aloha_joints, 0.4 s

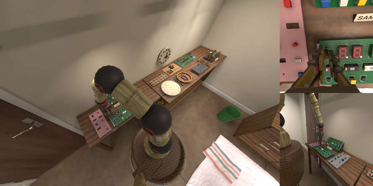R joints -15 15 44 93 0 28 16, 520 131 74, 0 0 -100, -2 -100 0, 9. Torso joints 276. Base. Camera 35 145 959, 45 -38 -81, -64 -77 0
[-0.259, 0.270, 0.769, 1.620, 0.007, 0.481, 0.272, 0.07, 0.276, 0.000, 0.000, 0.000]

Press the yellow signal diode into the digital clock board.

[-0.257, 0.274, 0.773, 1.617, -0.003, 0.473, 0.279, 0.00, 0.276, 0.000, 0.000, 0.000]
